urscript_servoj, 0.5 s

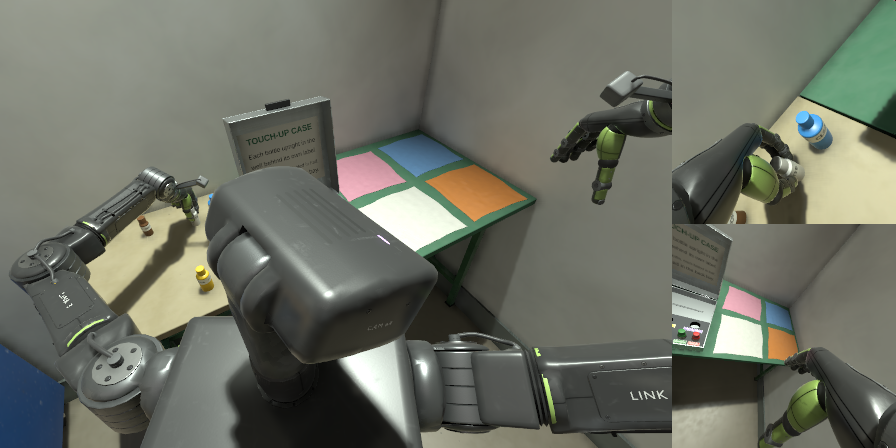R joints 24 117 20 92 116 -94 10, 315 -450 1197, 0 0 -100, 100 0 0, 96, tips 15 -12 123, 21 106 124, 4 106 125, -13 107 122, -28 104 102. L joints 86 55 -86 74 66 -59 37, 626 404 840, 0 -1 -100, -97 -22 0, 19, tips 15 -29 124, 24 -63 125, 7 -62 125, -10 -41 57, -21 -40 52. Torso joints 293. Base. Camera -129 -58 1497, 73 1 -68, 1 -100 -1
servoj([0.4206, 2.0388, 0.3447, 1.5997, 2.0306, -1.6420, 0.1803]) # right
rq_move(0) # right
set_thumb([0.015, -0.012, 0.123]) # right
set_index([0.021, 0.106, 0.124]) # right
set_middle([0.004, 0.106, 0.125]) # right
set_ring([-0.013, 0.107, 0.122]) # right
set_little([-0.028, 0.104, 0.102]) # right
servoj([1.4938, 0.9656, -1.4949, 1.2840, 1.1604, -1.0287, 0.6473]) # left
rq_move(205) # left
set_thumb([0.015, -0.029, 0.124]) # left
set_index([0.024, -0.063, 0.125]) # left
set_middle([0.007, -0.062, 0.125]) # left
set_ring([-0.010, -0.041, 0.057]) # left
set_little([-0.021, -0.040, 0.052]) # left
set_torso([0.293])
set_base([0.000, 0.000, 0.0000])

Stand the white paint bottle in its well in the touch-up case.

servoj([1.5509, 0.9634, -1.4645, 1.2835, 1.1846, -1.1072, 0.6155]) # left
rq_move(245) # left
set_thumb([0.017, -0.044, 0.120]) # left
set_index([0.022, -0.055, 0.123]) # left
set_middle([0.006, -0.057, 0.123]) # left
set_ring([-0.010, -0.042, 0.056]) # left
set_little([-0.021, -0.041, 0.052]) # left
set_base([0.000, 0.000, -0.0002])
